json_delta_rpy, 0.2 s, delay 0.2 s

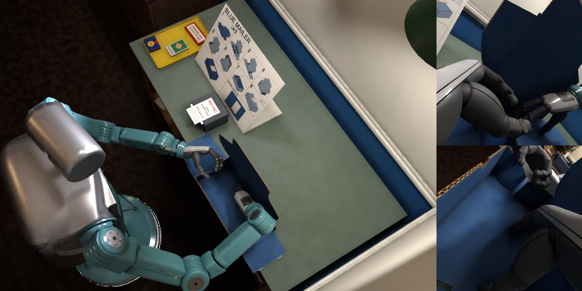R 553 -276 16, 5 1 -100, 11 99 2, 95, tips 16 -7 123, 21 103 125, 4 103 125. L 516 -125 81, 4 -99 -12, -100 -3 -8, 30, tips 18 -17 125, 20 -56 120, 5 -69 122. Base. Camera 299 -521 1407, 20 33 -92, 87 -49 1

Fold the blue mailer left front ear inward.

{"right": {"grip": 0.83, "middle": {"middle_x": 0.5, "middle_y": -1.1, "middle_z": 0.0}}, "left": {"position": {"x": 2.0, "y": -2.7, "z": -4.4}, "rotation": {"roll": 0.2, "pitch": -0.3, "yaw": 0.0}, "grip": 0.36, "thumb": {"thumb_x": -0.7, "thumb_y": 8.2, "thumb_z": 0.4}, "index": {"index_x": 0.5, "index_y": -7.9, "index_z": 1.2}, "middle": {"middle_x": 0.0, "middle_y": -4.6, "middle_z": 1.1}}}
